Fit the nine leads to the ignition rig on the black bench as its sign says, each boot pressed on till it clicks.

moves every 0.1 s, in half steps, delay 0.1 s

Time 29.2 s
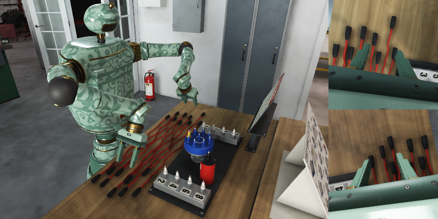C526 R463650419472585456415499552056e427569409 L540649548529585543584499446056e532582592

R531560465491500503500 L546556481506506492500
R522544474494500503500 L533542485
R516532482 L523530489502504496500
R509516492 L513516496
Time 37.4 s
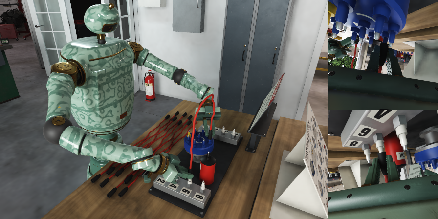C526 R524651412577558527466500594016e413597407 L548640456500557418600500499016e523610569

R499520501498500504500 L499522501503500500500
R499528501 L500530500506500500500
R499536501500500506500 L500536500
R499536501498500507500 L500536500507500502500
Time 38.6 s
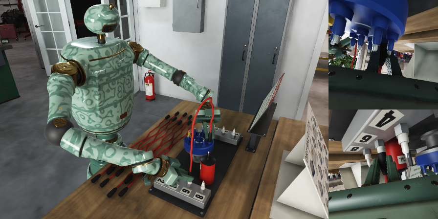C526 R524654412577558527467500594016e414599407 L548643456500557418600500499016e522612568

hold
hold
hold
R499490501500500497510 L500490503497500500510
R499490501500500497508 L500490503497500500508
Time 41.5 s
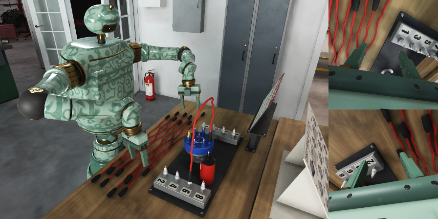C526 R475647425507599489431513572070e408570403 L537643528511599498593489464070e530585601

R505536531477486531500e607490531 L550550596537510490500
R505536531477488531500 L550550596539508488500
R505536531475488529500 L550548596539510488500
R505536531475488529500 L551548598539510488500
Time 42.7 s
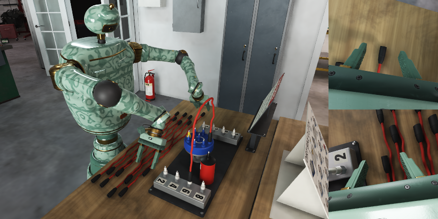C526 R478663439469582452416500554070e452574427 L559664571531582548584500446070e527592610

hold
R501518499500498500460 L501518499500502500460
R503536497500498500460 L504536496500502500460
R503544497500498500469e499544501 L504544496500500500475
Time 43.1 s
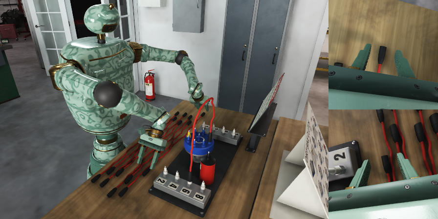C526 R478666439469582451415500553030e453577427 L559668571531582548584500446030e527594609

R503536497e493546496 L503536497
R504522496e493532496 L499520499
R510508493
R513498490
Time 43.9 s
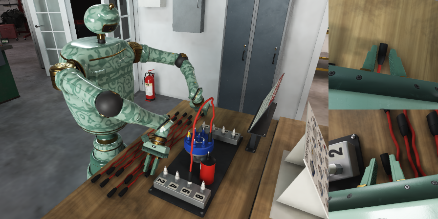C526 R482672436470582451415500553027e452584428 L560673571531582548584500446027e526596607

R499516501 L500516500
R499514501 L500516500
R500508500 L499510501
R500506500 L499508501
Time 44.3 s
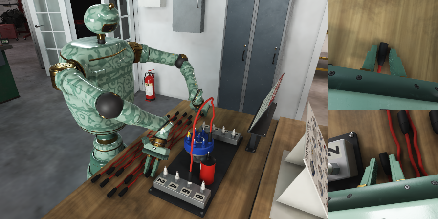C526 R482674437470582451415500553027e452586428 L560675571532582548584499446026e526597606

hold
R500506500501500501473 L499508501499500501473
hold
hold
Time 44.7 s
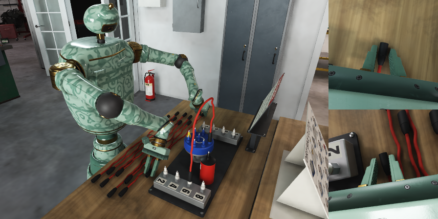C526 R482674436470582451415500553016e452586428 L560675571531582548584500446027e526597606

hold
hold
hold
hold
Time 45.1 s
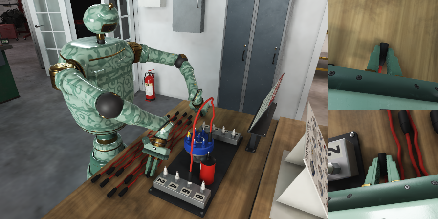C526 R482674436470582451415500552016e452586428 L559675571531582548584500446016e526597606

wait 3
R500482506 L500484494
R504458510503502497500 L497460489497500500500
R511432514505506490500 L491434481490498501500
R509424519509510483500 L482428475482494504500
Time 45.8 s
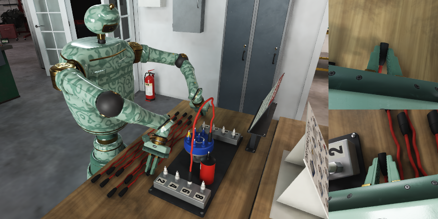C526 R483669438471583452415501553016e452580427 L559670569531583547584499446016e527594608

R507438516511516476500 L484442474474490505500
R507458513515518472500 L487464474470488509500
R505468509516518471500 L488474476467488509500
R507468507515518469500 L488474476466488508500
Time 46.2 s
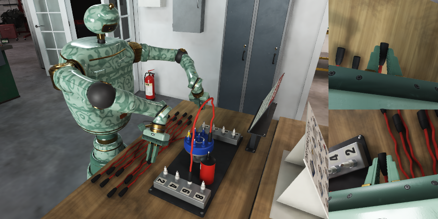C526 R484657441481591462422510562016e444572420 L556660564524591533588493453016e525589614

R505468509515518469500 L487474474467488506500
R507468510515518469500 L487476474467488506500
R508468509515518469500 L488476476466488508500
R505468509515518469500 L488474476466488508500
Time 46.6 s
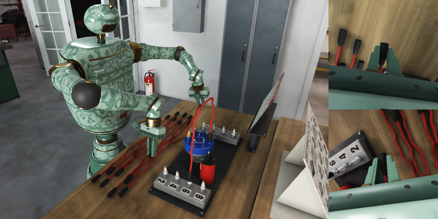C526 R486650442498596474434519573016e435569413 L553655559518598512592487463016e523587621

R505466509516518468500 L488474476466488508500
R507466507516518468500 L488474476467490506500
R507468507515518469500 L488472476467490506500
R507466507515518469500 L489472474466488508500
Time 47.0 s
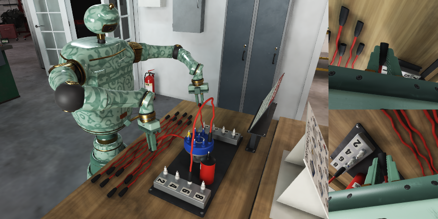C526 R487643444517597484450523583016e424569408 L551649553513599490595484475016e519586627

R507466507515518469500 L491472476466488508500
R510464507515518469500 L491470476466488508500
R510464507515518469500 L489470474466488508500
R513464507516518468500 L495472472466488508500
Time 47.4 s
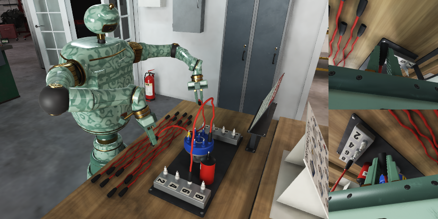C526 R489636445537593490466523591016e414570404 L549643548510594468598485487016e515585633

R524468508515518469500 L504478463467488506500
R542472510515518469500 L515482452467488506500
R568478513515518469500 L534492434467488506500e518510475
R587482514515518469500 L553498422467490506500
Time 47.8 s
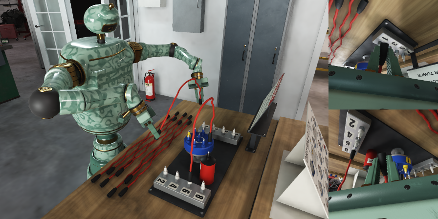C526 R496630447555583494483518597016e413572404 L551639539510585447599488499016e516586632

R601488514512516472500 L565506414470490506500
R609494516511512476500 L569514413474490505500
R611496516509512478500 L570516411476490504500
R610500511509512478500 L567518411477490502500
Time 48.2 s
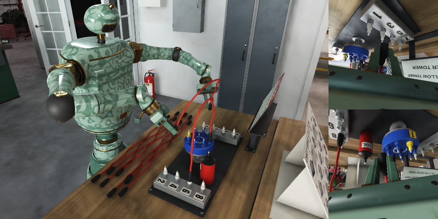C526 R517627450568573495497510599016e426578408 L564641522510573432599494508016e523593618

R600508507511512476500 L553520414477490502500
R589512501511512476500e543542528 L536520419476490504500
R568514496508512479500e533534524 L519516435480492502500
R547510497505508485500e524526519 L508512454486494502500
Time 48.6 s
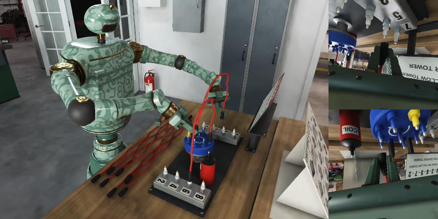C526 R537629451578562493507502600016e436585414 L575646504513561422599499515016e525602604

R523508498503504492500 L502506476
R507502499
hold
R499498501
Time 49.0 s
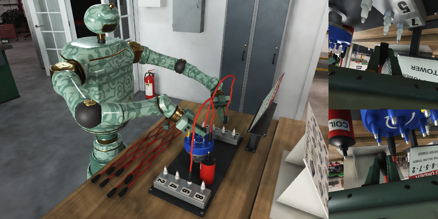C526 R542630451581558492510500600016e437588415 L575647500514558419599500517016e525604601

hold
hold
R499498501
hold
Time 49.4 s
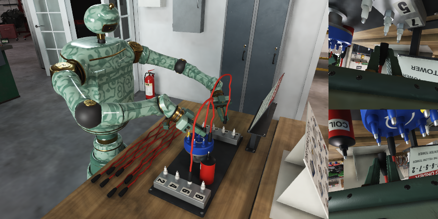C526 R542630451581558492510500600016e437588415 L575647500514558420599500517016e525604602

hold
hold
hold
R500506500 L497506500
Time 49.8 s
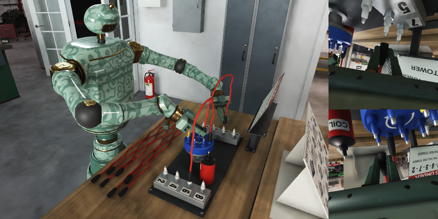C526 R542630451581558492509500600016e437588415 L575647500514558420599500517016e525604602

R500514500 L494516500
R500520500 L496522501
R499522501 L499522501
R497524500 L499522501
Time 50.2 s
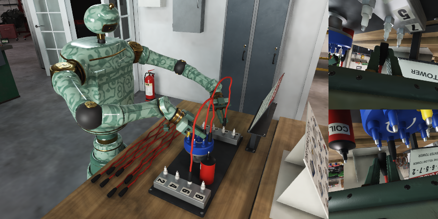C526 R542634451581558492509500600016e438590416 L575651500514558420599500517016e525606601

R497524500 L499524501
R500524500500500503500 L500524500
R500526503 L499524499503500500500
R500530503501500504500 L499530499
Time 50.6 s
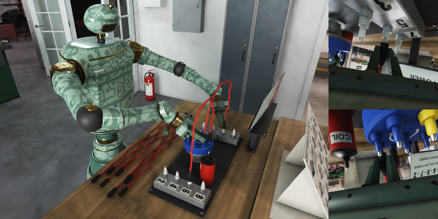C526 R542638451581558491510501600016e438593417 L575655500514557419599500517016e524608600

R500536503 L500536500506500500500e502504490
R500536503501498507500 L500538500507500502500
R500544503501498510500 L500544500
R500546503 L500546500
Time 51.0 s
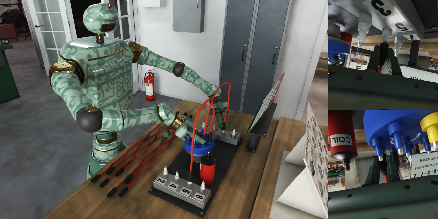C526 R542640451582557491510502600016e438594417 L575656500515557419598499517016e524609599

R500542503504500510500
R500522503504500507500 L500524500506502503500
R500508503503500506500 L500508500503502503500
R500498503503500503500e500488497 L500500500501502501500
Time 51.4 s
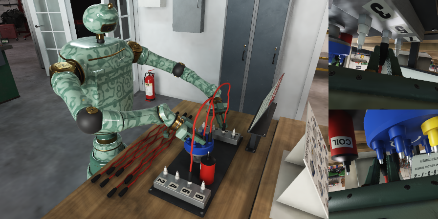C526 R542641451582557491510501599016e437595417 L575657500514557419599500517016e524609599

R500492503501498501500 L500494500
R500490503 L500492500500500500500
hold
hold
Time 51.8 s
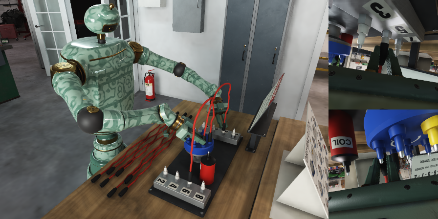C526 R542641451581558492510500600016e437594417 L575657500514558419599500517016e524609600

R498490504500500497500
hold
R498490504500500497510 L499492501499500499510
R498490504500500497508 L499492501499500499508
hold
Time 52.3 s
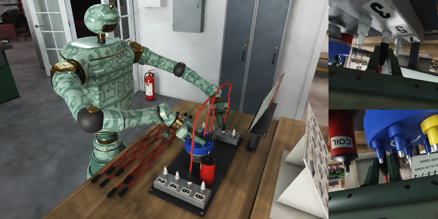C526 R542639451581557492509500600025e438593417 L575656500514557419599499517026e524608600

hold
R489494500 L497494511
R467480503 L495480532
R442468506498498504500 L484466553503502500500
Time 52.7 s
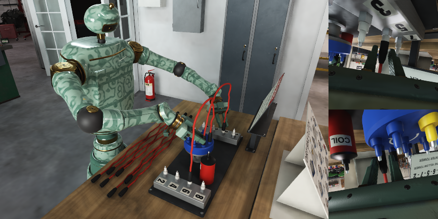C526 R540639451582557492510500600024e435593415 L574655502514557419599500517024e524607603

R426464504495494510500 L474460566510504499500
R422468502491490517500 L464464564518508496500
R426482498488484525500e468442475 L455474554527510496500
R432492495485482531500 L449480545533512494500
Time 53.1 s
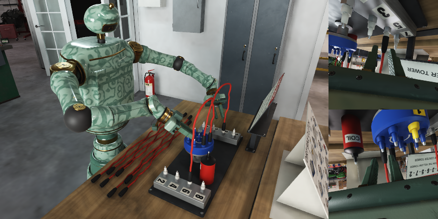C526 R526632452577563493504505600024e427585409 L569648514513564424599496513024e522598616

R435494493485480534500 L449482543536512494500
R434496494484480535500 L449482543536512494500
R432494493484480535500 L449482543536512494500
R431494494484480535500 L448482544536514494500
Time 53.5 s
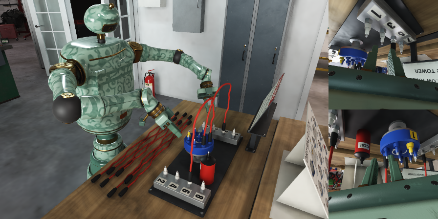C526 R512631450562579495488516598024e423574407 L559644523511580441599490504024e522590621

R432494493484480535500 L449484543536514494500
R434500488485482534500 L452488540537512495500
R435504484485480534500 L457494536537512495500
R438512479484480535540 L462500533536514494540
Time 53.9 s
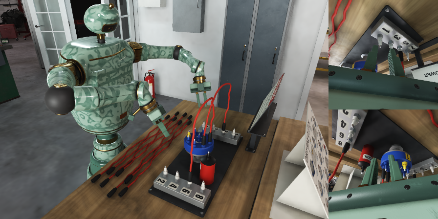C526 R498631448543590492471522593024e420568406 L549641532510592461599486492024e523585621

R441518473482480533540 L468508530536514494540
R443526466482480533528 L472516526538512494528e518484469
R446532460485482534500 L475524521537512492500e519488462
R447540456485482534500 L483528517536512494500
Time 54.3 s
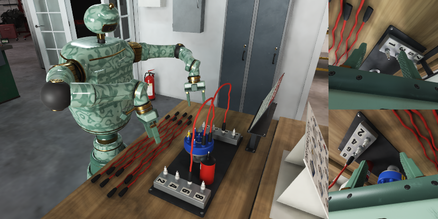C526 R487635442523596485452524584070e419566406 L543643538512598484597485480070e525583616

R449544452484482532500 L485534514536512494500
R449546452484480532500 L488536514536512494500
R450546451484480532500 L487538512536512494500
R450546451482480533500 L487536512536512494500
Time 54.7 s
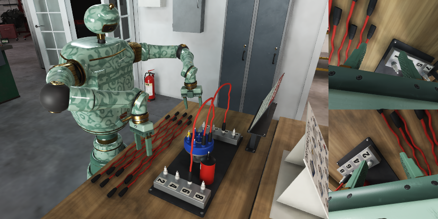C526 R476644432503597476436520574070e419569406 L540650541516598508594488468070e529583606

R453544451482482533500 L487536512534512492500
R452544449484482532500 L488536514534512492500
R452544449484482532500 L490534512534510492500
R455540452485482531500 L488532511533510494500
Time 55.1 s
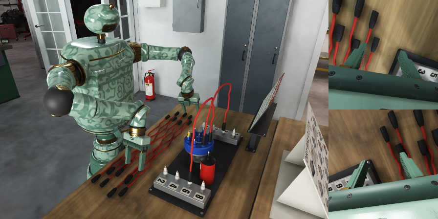C526 R466654422485592464423512563070e421572406 L538658543522593530590492457070e531585593

R459538456485482528500 L490528510530510494500
R466530464487484524500 L491524508526510495500
R472522474490488518500e500526500 L493516507518506496500
R483512483494494511500e496522498 L496510504511504497500
